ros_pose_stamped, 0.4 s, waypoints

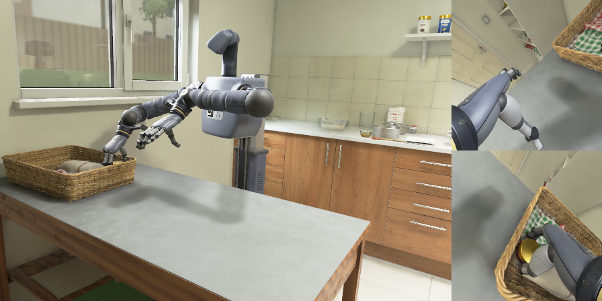R 544 -109 76, -9 -3 -100, 94 33 -9, 51, tips 15 14 124, 24 79 125, 6 80 125, -10 42 56, -22 42 51. L 490 163 202, 9 1 -100, -99 -10 -9, 96, tips 15 36 106, 21 -130 107, 4 -130 108, -13 -131 104, -30 -124 84. Base. Camera 1057 1263 463, -61 -77 -21, -79 62 4
right_pose: {position: {x: 0.5440, y: -0.1089, z: 0.0759}, orientation: {x: -0.576, y: -0.816, z: 0.037, w: 0.027}}
right_gripper: {position: 0.0506}
right_thumb: {thumb_x: 0.0151, thumb_y: 0.0139, thumb_z: 0.1245}
right_index: {index_x: 0.0236, index_y: 0.0794, index_z: 0.1253}
right_middle: {middle_x: 0.0061, middle_y: 0.0796, middle_z: 0.1252}
right_ring: {ring_x: -0.0100, ring_y: 0.0424, ring_z: 0.0559}
right_little: {little_x: -0.0220, little_y: 0.0423, little_z: 0.0510}
left_pose: {position: {x: 0.4897, y: 0.1631, z: 0.2017}, orientation: {x: -0.740, y: 0.671, z: -0.030, w: 0.032}}
left_gripper: {position: 0.0960}
left_thumb: {thumb_x: 0.0155, thumb_y: 0.0362, thumb_z: 0.1058}
left_index: {index_x: 0.0212, index_y: -0.1297, index_z: 0.1071}
left_middle: {middle_x: 0.0036, middle_y: -0.1301, middle_z: 0.1081}
left_ring: {ring_x: -0.0125, ring_y: -0.1309, ring_z: 0.1043}
left_little: {little_x: -0.0304, little_y: -0.1242, little_z: 0.0844}
base: {forward: 0.0000, left: 0.0000, turn_left: 0.000}

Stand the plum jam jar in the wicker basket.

right_pose: {position: {x: 0.5435, y: -0.1081, z: 0.0731}, orientation: {x: -0.576, y: -0.816, z: 0.037, w: 0.026}}
right_gripper: {position: 0.0359}
right_thumb: {thumb_x: 0.0165, thumb_y: 0.0364, thumb_z: 0.1204}
right_index: {index_x: 0.0224, index_y: 0.0670, index_z: 0.1235}
right_middle: {middle_x: 0.0061, middle_y: 0.0681, middle_z: 0.1228}
right_ring: {ring_x: -0.0104, ring_y: 0.0419, ring_z: 0.0565}
right_little: {little_x: -0.0216, little_y: 0.0423, little_z: 0.0508}
left_pose: {position: {x: 0.4894, y: 0.1630, z: 0.2019}, orientation: {x: -0.740, y: 0.671, z: -0.030, w: 0.033}}
left_thumb: {thumb_x: 0.0156, thumb_y: 0.0365, thumb_z: 0.1063}
left_index: {index_x: 0.0211, index_y: -0.1293, index_z: 0.1069}
left_middle: {middle_x: 0.0037, middle_y: -0.1296, middle_z: 0.1078}
left_ring: {ring_x: -0.0126, ring_y: -0.1311, ring_z: 0.1042}
left_little: {little_x: -0.0305, little_y: -0.1254, little_z: 0.0828}
